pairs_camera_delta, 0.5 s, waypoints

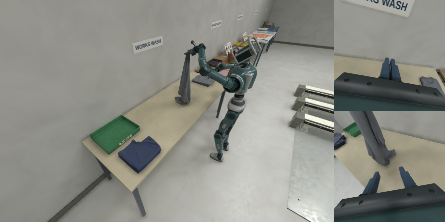R 528 -444 1808, -79 54 29, -14 -62 78, 54. L 208 -631 1526, -65 -2 76, 68 -46 56, 4. Base. Camera 1110, -2 -78 -62

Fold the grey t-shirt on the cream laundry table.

R: position x=+4 y=+38 z=+15 rotation rx=+0.5 ry=+0.7 rz=-3.8 grip=+4 | L: position x=+53 y=+62 z=-3 rotation rx=-5.5 ry=+3.8 rz=-4.6 grip=+2 | base forward=+0 left=+0 turn_left=+0.0
